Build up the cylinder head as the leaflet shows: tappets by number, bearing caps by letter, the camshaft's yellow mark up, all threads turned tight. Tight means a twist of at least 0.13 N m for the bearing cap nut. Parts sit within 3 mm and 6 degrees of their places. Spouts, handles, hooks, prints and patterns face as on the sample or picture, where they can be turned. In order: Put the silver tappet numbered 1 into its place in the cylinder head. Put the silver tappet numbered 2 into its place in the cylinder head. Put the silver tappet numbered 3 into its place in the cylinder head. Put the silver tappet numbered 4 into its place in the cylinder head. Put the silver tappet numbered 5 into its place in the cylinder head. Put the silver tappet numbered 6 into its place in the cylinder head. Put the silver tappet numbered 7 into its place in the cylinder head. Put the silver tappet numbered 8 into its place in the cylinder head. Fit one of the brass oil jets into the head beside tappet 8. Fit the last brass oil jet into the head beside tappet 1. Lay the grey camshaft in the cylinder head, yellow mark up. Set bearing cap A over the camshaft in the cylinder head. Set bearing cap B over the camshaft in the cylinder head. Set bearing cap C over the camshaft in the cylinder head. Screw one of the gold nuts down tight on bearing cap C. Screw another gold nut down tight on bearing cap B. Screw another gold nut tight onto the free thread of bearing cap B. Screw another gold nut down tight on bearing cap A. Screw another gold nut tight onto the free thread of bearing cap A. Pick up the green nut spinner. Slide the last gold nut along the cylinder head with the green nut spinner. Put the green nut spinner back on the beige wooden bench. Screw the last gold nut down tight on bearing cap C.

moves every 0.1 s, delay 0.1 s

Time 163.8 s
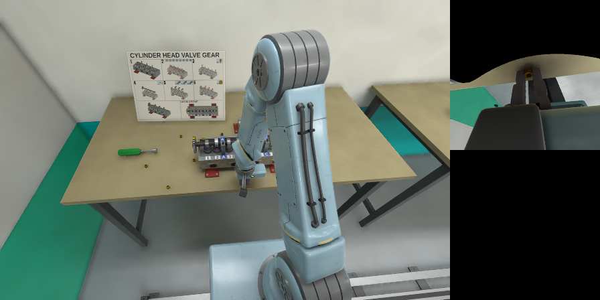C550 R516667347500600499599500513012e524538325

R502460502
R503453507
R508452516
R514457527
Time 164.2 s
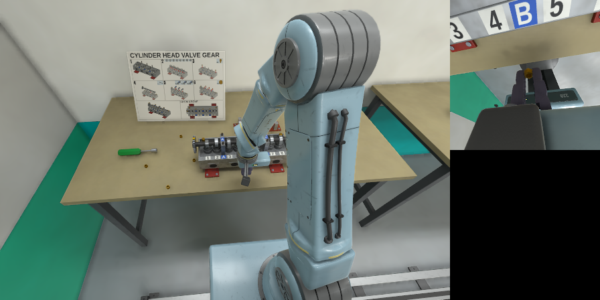C550 R517649350500600500599500513012e530528312

R519467537
R522476542
R523479545
R524480545500501500500
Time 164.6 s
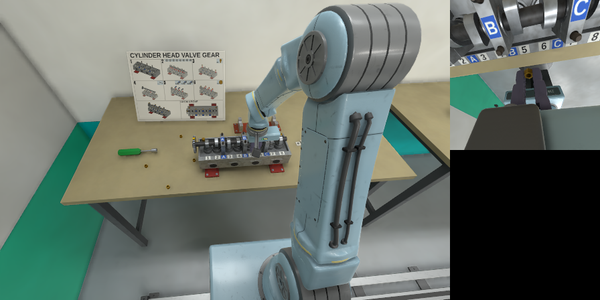C550 R525635366500600499599500513012e536526309

R524481544
R522485541
R515498529
R508511516
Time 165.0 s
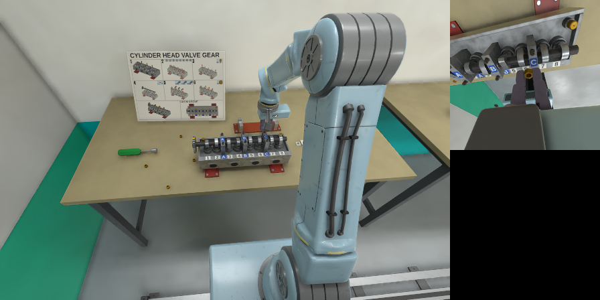C550 R535627385500600499599500512012e540530316

R503512506
hold
hold
hold
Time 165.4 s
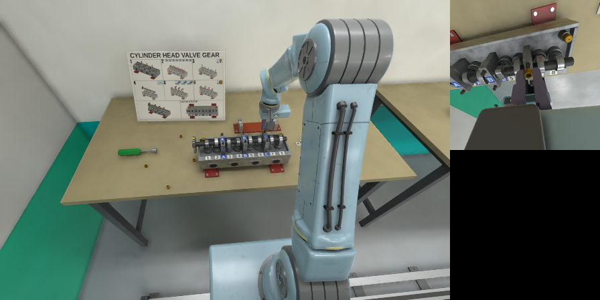C550 R536631387500600499599500512012e541533321

hold
R499501500
R499504501
R500506501
R500506501
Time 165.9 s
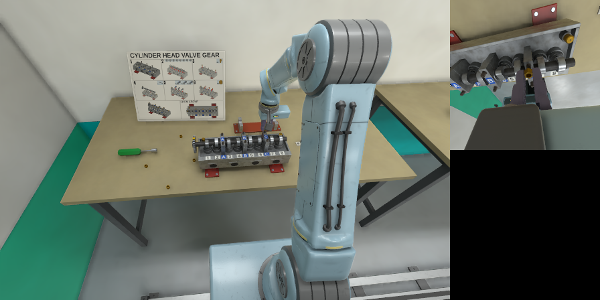C550 R536632387500600499599500512012e541533321

R500505500
R500505500
R500506500
R499506501
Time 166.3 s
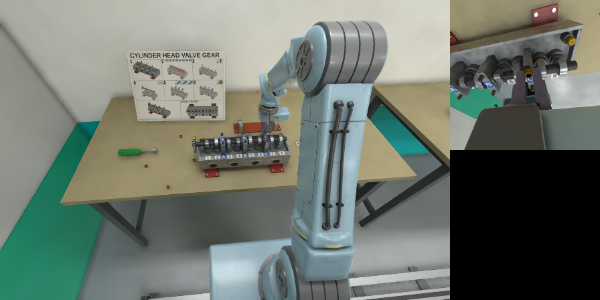C550 R536634387500600499599500512012e541534323

R500500500
hold
hold
hold
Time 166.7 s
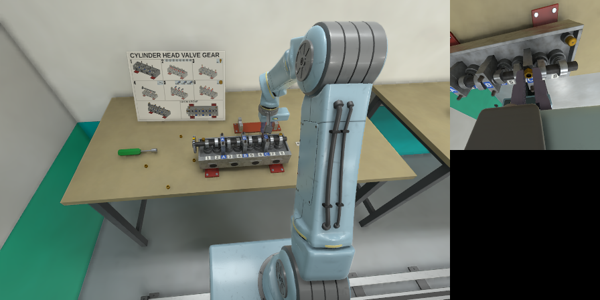C550 R536634387500600499599500512012e541534323

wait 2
R500500501500500500510
R499500501500499500509
R499500505500495500500
R499499508501491500500
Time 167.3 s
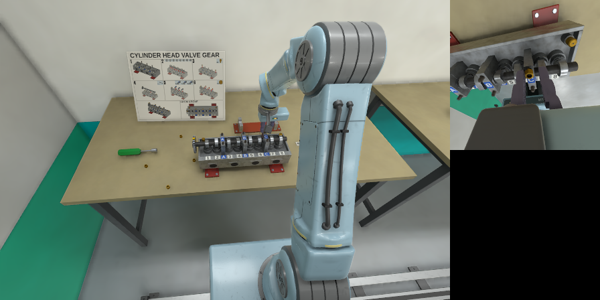C550 R536634388500600499599500514021e541534323

R500499507501489500500
R502500504500489500500
R505500504500489500500
R507500504500488500500
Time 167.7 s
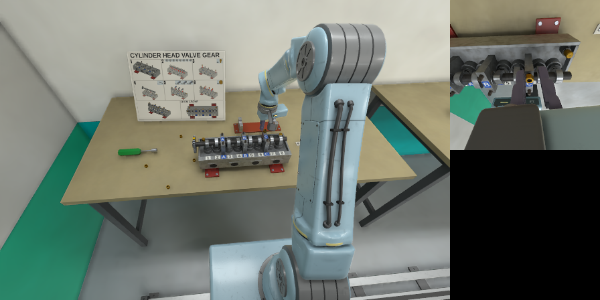C550 R536634391500600500595500530021e542535325

R508500503500488500500
R507500502500489500500
R505500501500489500500
R504501500500489500500
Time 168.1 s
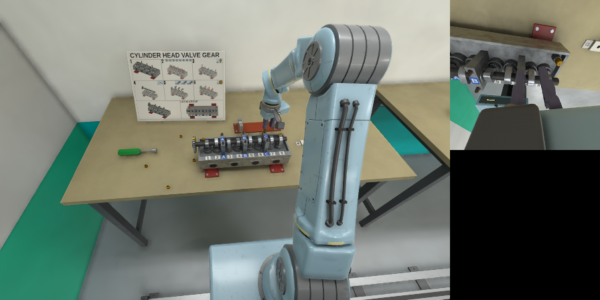C550 R539634392500600500589500546021e545536325

R505501496500489500500
R506500492500488500500
R505500490500488500500
R505500492500489500500
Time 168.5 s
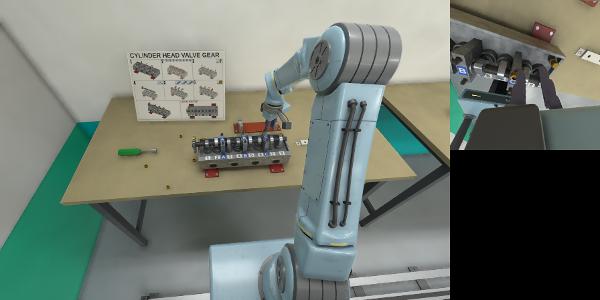C550 R541634390500600500579500562021e547535325

R503500494499489500500
R500500495500489500500
R497500495500489500500
R494500495500489500500
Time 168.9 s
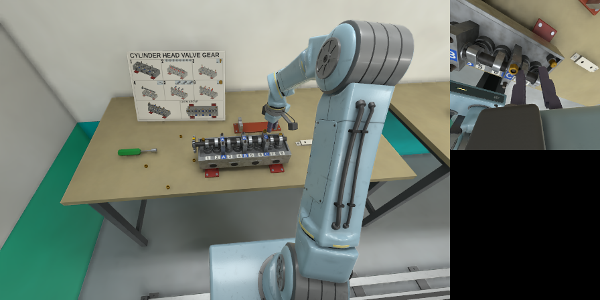C550 R542634388500600500567500574021e549534323

R493500495500488500500
R494500494500488500500
R493500496500489500500
R493500499500489501500
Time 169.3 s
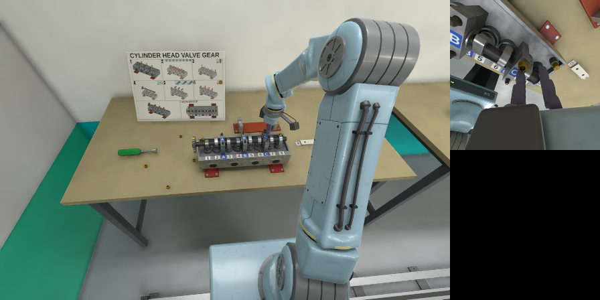C550 R540634385500600500553500585021e550533322

R493500503500489501500
R491500505500489500500
R489500506500488500500
R490500505500488500500
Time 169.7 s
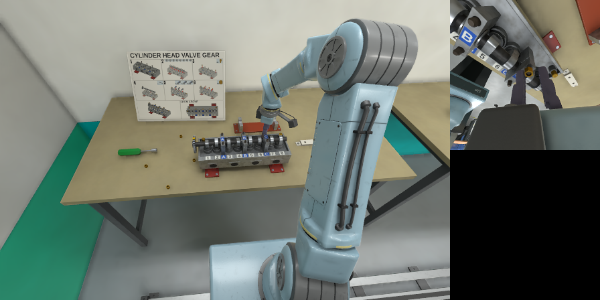C550 R537634386500600500538500593021e550534322

R493500505500489500500
R496500505500489500500
R499500506501489500500
R501500507501489500500
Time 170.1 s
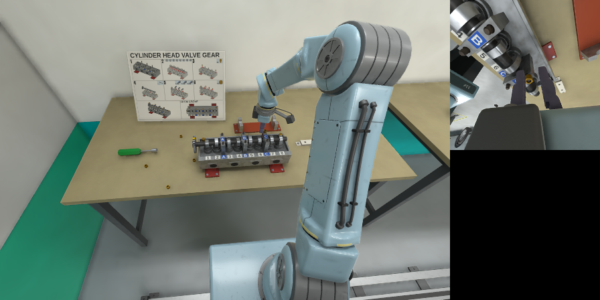C550 R534634388500600499521501598021e550535324

R502500508500489500500
R501501507500489500500
R501501506500488500500
R502500503500488500500
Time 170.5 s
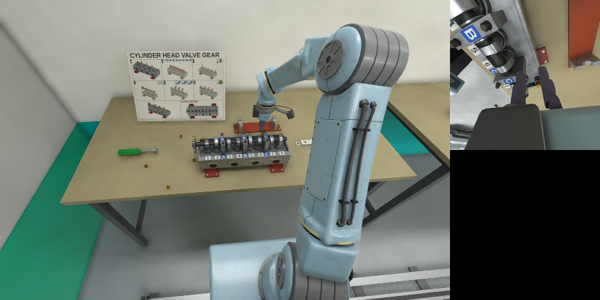C550 R534635391500600500503500600021e551536326

R506500501500489500500
R509500500500489500500
R512500500500489500500
R511500501500489500500
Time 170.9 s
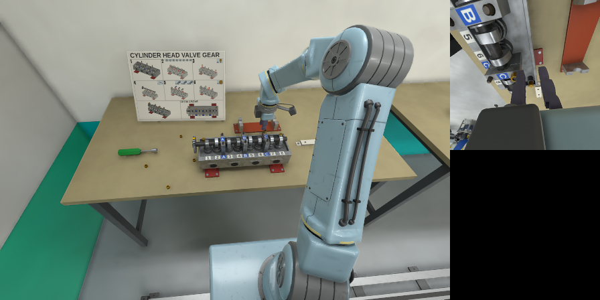C550 R537634392500600500486500599021e554537327

R507501500499489500500
R503500498499489500500
R502500495500489500500
R503500492500489500500
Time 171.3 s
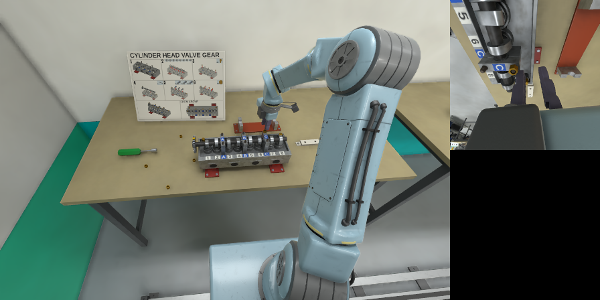C550 R539635392500600500469500595021e557538326

R502500491500488500500
R501500493500488500500
R500500493499489500500
R497500494499489500500
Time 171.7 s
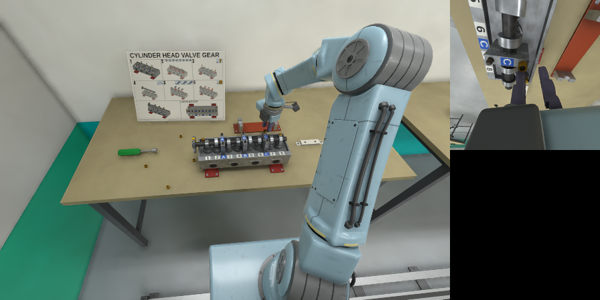C550 R541635389500600500452500588021e559537325

R494500495500489501500
R490500494500489501500
R489500493500488500500
R490500494500488500500
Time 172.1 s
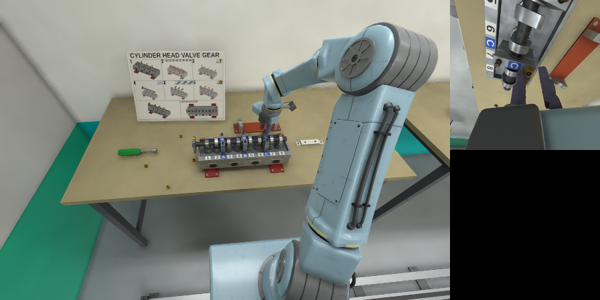C550 R538635386500600500438500578021e559536324

R491500496500489500500
R493500499500489501500
R493500502500488501500
R495500505500489500500
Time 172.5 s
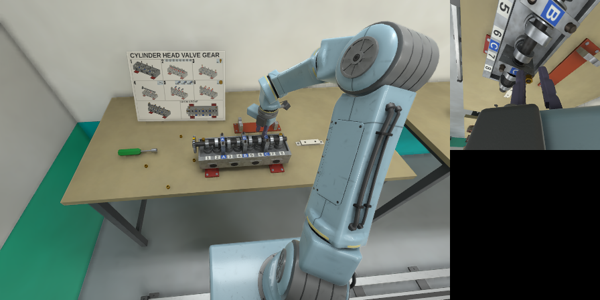C550 R535635385500600500425500566021e559535323

R496500504500494500500
hold
hold
R498500502500500500500
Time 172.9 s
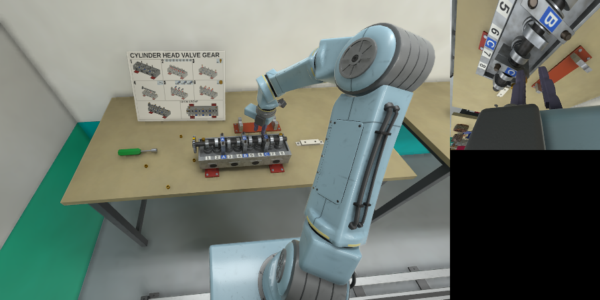C550 R534635386500600500420500560021e560536324

R495500505
R496500506
R499500505
R503500506
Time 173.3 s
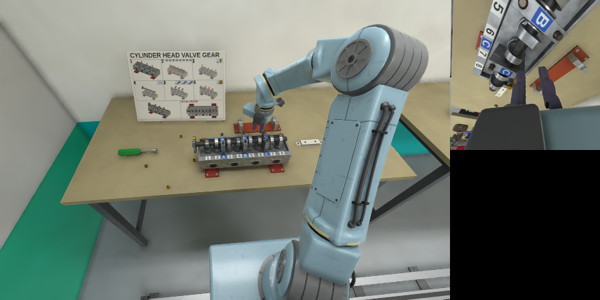C550 R533635388500600499420501560021e559537326

R506500509
R509500510
R509500508
R507500505
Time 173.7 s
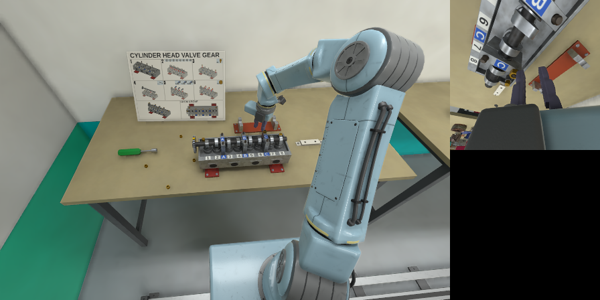C550 R535635391500600500420500560021e560539327

R506500502
R507500498
R508500495
R508500493
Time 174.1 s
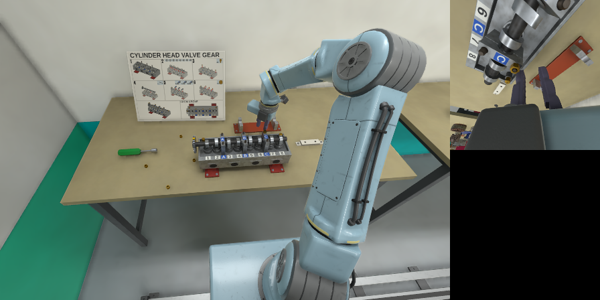C550 R537635392500600500420500560021e561539327

R506500493
R504500492
R501500493
R497500492
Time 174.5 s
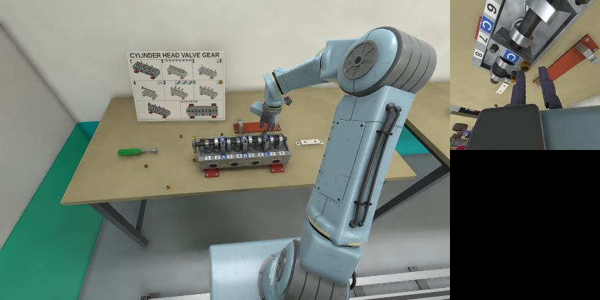C550 R540635389500600500420500560021e562538326

R494501491
R494501494
hold
hold
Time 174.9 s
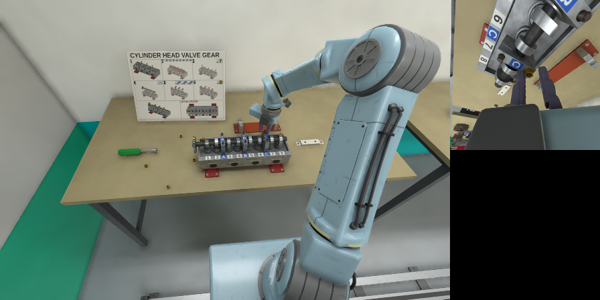C550 R539635387500600500420500560021e562537324

R499500500500500500486
hold
hold
hold
hold
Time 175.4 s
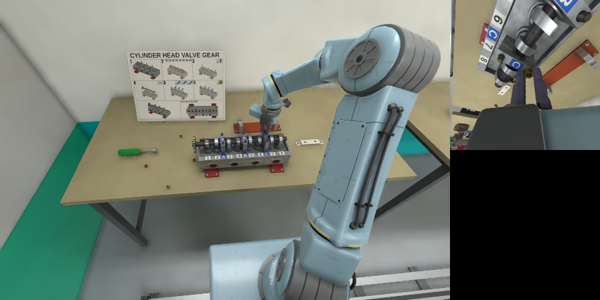C550 R539635387501600500420501560012e562537324

hold
R500500500500502500500
R499500499500516500500
R498500499500532500500
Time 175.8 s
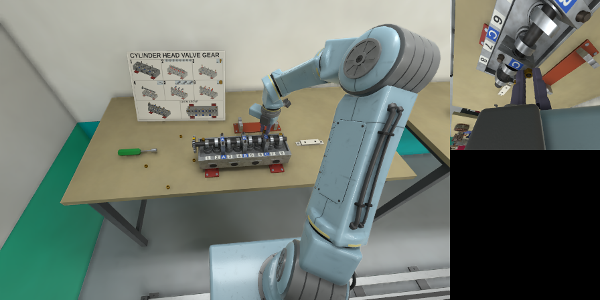C550 R538635387500600500421501561012e561537324

R498500499500538500500
R498500499500539500500
R498500499501539500500
R498500499501540500500
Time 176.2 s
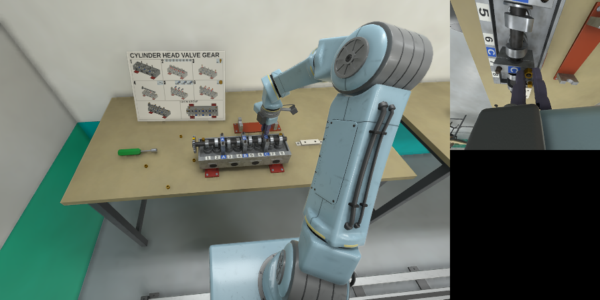C550 R538635386500600499463501593012e557535324

R497500500500540500500
R498500500500539500500
R498500500500539500500
R498500501500538500500
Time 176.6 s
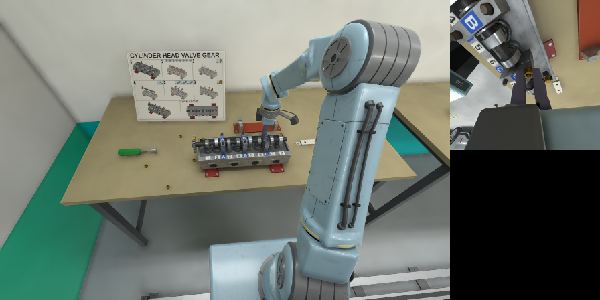C550 R537635386500600500523500597012e551534323

R500500500500497500500
hold
hold
hold
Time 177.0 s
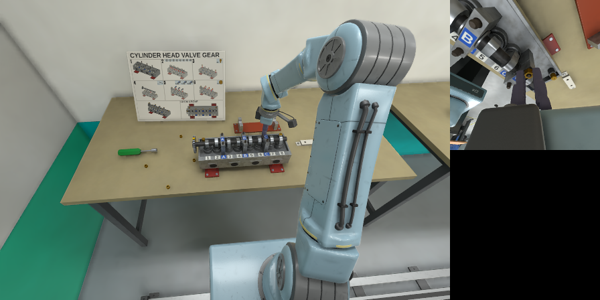C550 R537635386500600500536500593012e550534323

hold
R500500500500507500500
R500500500500513500500
R500500500500510500500
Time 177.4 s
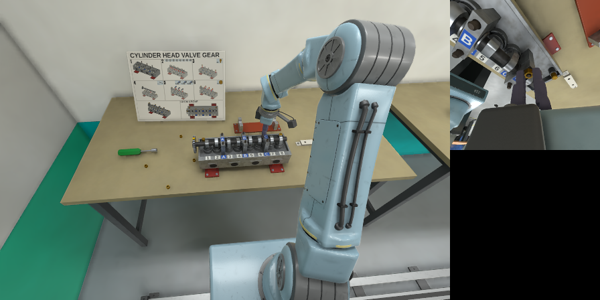C550 R537635386500600500541500591012e550534323

hold
R500500500500502500500
hold
R500500500500501500510
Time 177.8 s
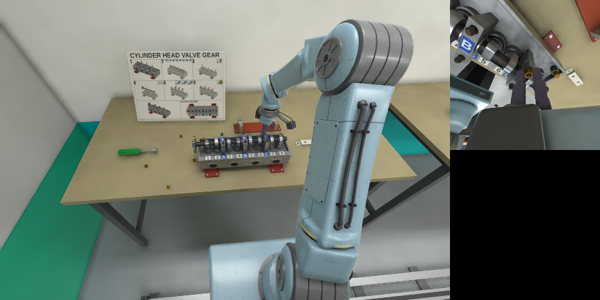C550 R537635386500600500546500589012e549534323

R500500500500501500508
hold
hold
R500499500
R500493499
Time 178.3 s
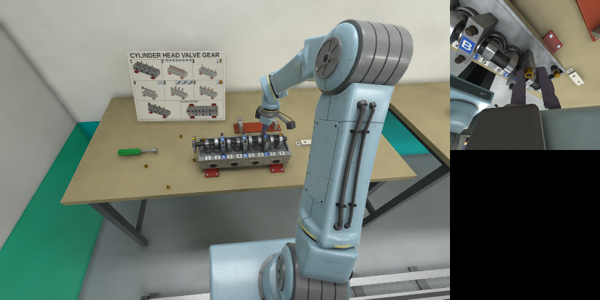C550 R537635386500600500547500588020e549534323

R497486497500501500500
R487483493500505500500
R475484489500509500500
R463492484500514500500
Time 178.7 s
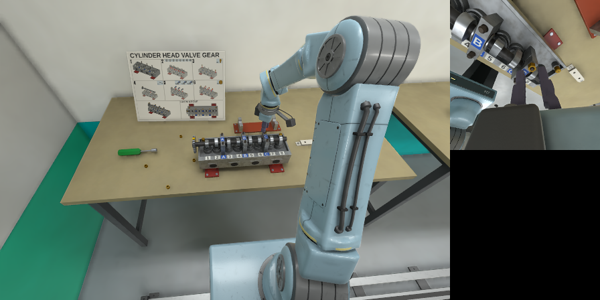C550 R534630385500600500550500586020e547531319

R456499481500517500500
R454502481499518500500
R453502480499518500500
R453503480500518500500
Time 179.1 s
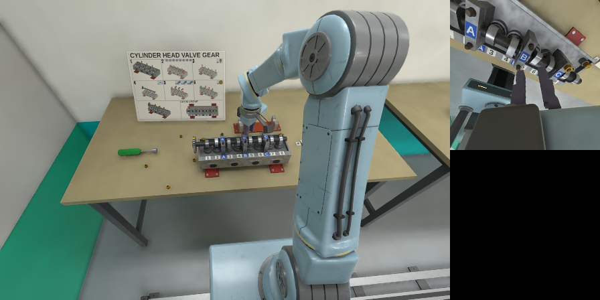C550 R516628377500600500569500572020e538529315

R453503480500518500500
R453503480500518500500
R453502481500518500500
R454502481500518500500
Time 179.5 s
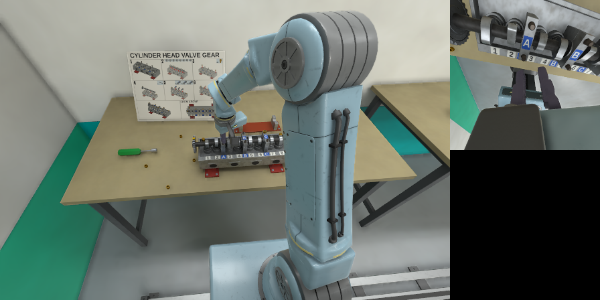C550 R495630367500600500586500550020e527528311

R454503480500519500500
R454503480500519500500
R453503480500518500500
R452502480500518500500
